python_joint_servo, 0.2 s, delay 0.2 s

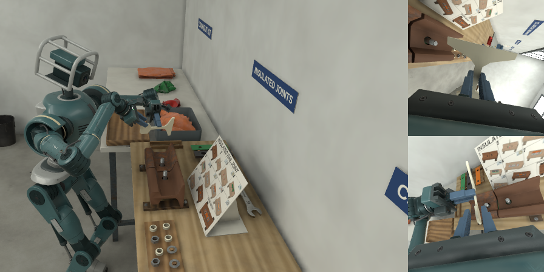R joints 97 40 -59 123 -92 73 66, 399 -16 374, 44 63 -64, 50 -76 -41, 24. L joints 74 51 -52 127 -103 53 110, 447 48 333, 50 -77 -41, 22 -34 91, 14. Torso joints 394. Base. Camera 890 -1324 1018, -15 88 -45, 97 21 9
right.servo_j([1.700, 0.694, -1.036, 2.153, -1.600, 1.281, 1.147])
right.gripper.move(0.024)
left.servo_j([1.286, 0.894, -0.908, 2.220, -1.790, 0.918, 1.914])
left.gripper.move(0.014)
torso.move(0.394)
base.move(0.000, 0.000, 0.000)

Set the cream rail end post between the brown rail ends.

right.servo_j([1.684, 0.671, -1.058, 2.145, -1.638, 1.266, 1.154])
left.gripper.move(0.006)
